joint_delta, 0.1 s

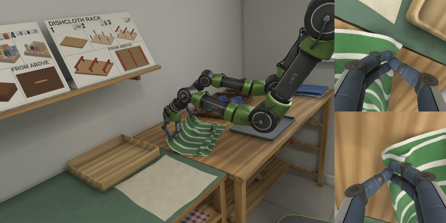R joints -8 23 82 -10 -56 -167, 707 -159 82, 17 -1 -99, -98 6 -17, 0, tips 0 -5 146, 12 7 147, -12 6 148. L joints -11 22 83 -12 -57 -164, 699 128 80, 17 0 -99, 98 5 17, 0, tips 0 6 145, 12 -5 146, -12 -6 146. Torso joints 627. Base. Camera 140 1135 635, 46 -82 -35, -89 -45 -12

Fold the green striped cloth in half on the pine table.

R500497506499501500500t500519490i500485493m500484493 L499499504497499500500t500485492i500512495m500513495 B500500500
